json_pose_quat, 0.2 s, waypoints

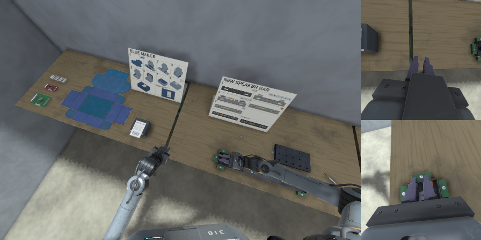R 288 -285 44, 27 66 -70, 93 -38 1, 17. L 352 70 173, 49 -31 -82, -53 -84 0, 16. Base. Head -4 68. Camera 217 -4 945, 38 -3 -93, -7 -100 0
{"right": {"position": [0.288, -0.285, 0.044], "rotation": [0.216, -0.763, -0.516, -0.325], "gripper": 0.017}, "left": {"position": [0.352, 0.070, 0.173], "rotation": [0.083, 0.916, -0.266, 0.289], "gripper": 0.016}, "base": [0.000, 0.000, 0.000], "head": [-0.070, 1.185]}

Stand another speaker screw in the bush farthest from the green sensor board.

{"right": {"position": [0.290, -0.286, 0.044], "rotation": [0.219, -0.762, -0.514, -0.327]}}
